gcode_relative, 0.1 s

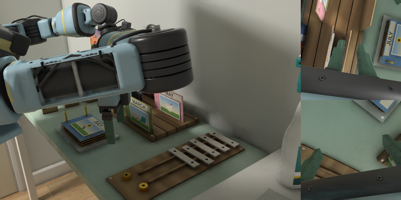R 404 -141 858, 1 1 -100, 68 73 1, 110. L 558 67 935, -2 -50 -87, -100 -2 3, 24. Base. Camera 40 -853 1278, 52 76 -39, 81 -58 -5

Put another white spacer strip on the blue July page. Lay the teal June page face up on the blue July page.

T1 G91 G1 X4.9 Y-16.7 Z-0.8 A0.4 B0.1 C4.1 S110.0
T2 G91 G1 X0.7 Y-0.8 Z-1.7 A0.2 B-0.9 C0.0 S23.9
